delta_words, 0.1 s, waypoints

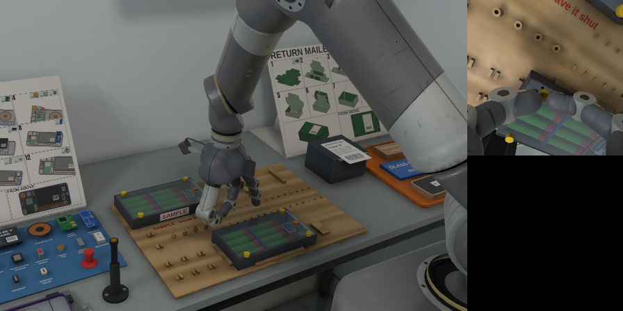R 22 654 956, 1 100 3, 50 -3 86, 4, tips 0 -16 158, 30 99 174, 0 11 160, -30 100 174. Camera 720, 3 47 88, 100 -7 0

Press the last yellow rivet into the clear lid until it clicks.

R right 3 down 2 near 3 ccw 1 close 3t500507496i500497501m500489494r500498501
